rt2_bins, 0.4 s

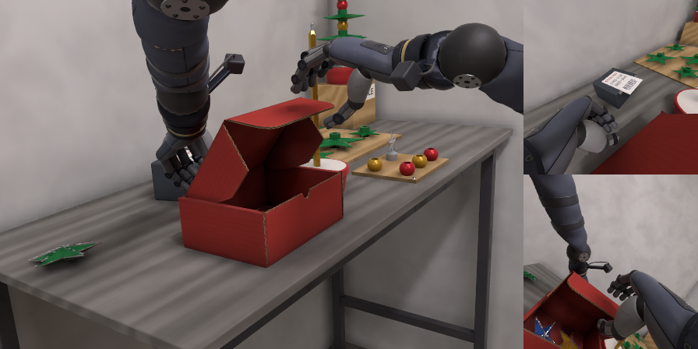R 492 -51 1013, 71 -1 -70, 70 8 71, 50, tips 15 14 124, 21 80 125, 4 79 125, -12 80 122, -28 82 109. L 699 -28 878, -7 -43 -90, -99 15 0, 6, tips 15 -36 125, 21 -57 126, 4 -56 125, -12 -57 121, -27 -59 110. Base. Camera -12 593 1148, 66 -69 -28, -73 -68 -6

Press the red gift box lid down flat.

0 134 128 137 129 135 128 121 128 128 128 128 128 128 128 128 128 128 128 128 128 128 128 124 128 128 128 128 130 243 128 128 128 128 128 128 128 128 128 128 128 128 128 128 128 128 128 128
